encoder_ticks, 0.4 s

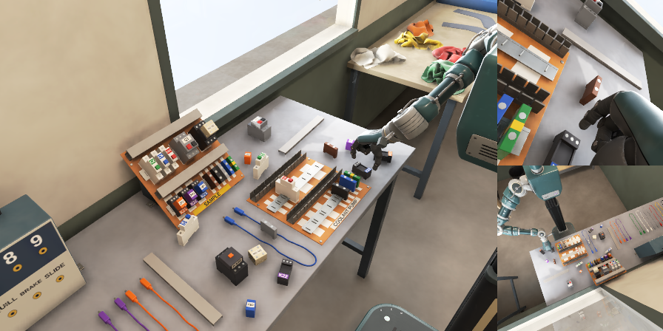R joints 43 61 -98 121 -1 -64 100, 378 -189 56, 0 0 -100, 99 -12 0, 44, tips 15 6 124, 15 87 126, 6 43 74, -10 40 66, -22 39 60. Torso joints 843. Base. Camera 10 781 883, 51 -56 -65, -76 -65 -3
2538,2745,929,3430,2035,1315,3183,44,15,6,124,15,87,126,6,43,74,-10,40,66,-22,39,60,843,0,0,2048

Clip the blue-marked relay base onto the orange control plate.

2535,2742,929,3424,2032,1317,3185,45,15,6,124,15,87,126,6,43,74,-10,40,66,-21,39,59,843,0,0,2048
